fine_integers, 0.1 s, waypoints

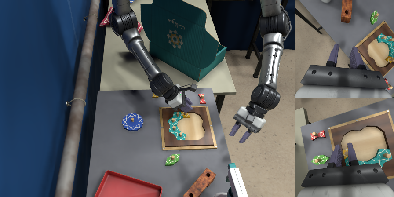R 289 44 69, 6 67 -74, 100 -9 0, 19. L 484 201 123, 42 -48 -77, -75 -66 0, 32. Base. Camera 1063 -152 997, -66 2 -75, 3 100 0
28912,4379,6902,-18807,-17211,-7335,1854,48423,20122,12298,24733,-11156,8994,3204,0,0,0

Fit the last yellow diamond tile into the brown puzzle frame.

27546,2898,8736,-18635,-17367,-7260,3154,48366,20128,12301,24707,-11228,8893,3204,-19,3,0
